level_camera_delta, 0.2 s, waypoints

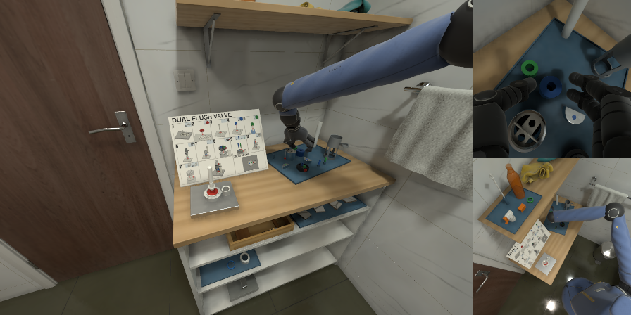R 351 398 781, 48 77 42, 79 -18 -58, 53, tips 0 -38 176, 15 37 178, -15 37 178. Base. Head 16 31. Camera 460, 0 51 86, 100 0 0

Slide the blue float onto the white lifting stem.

R503512503501500500499t500500500i500500500m500500500 B500500500
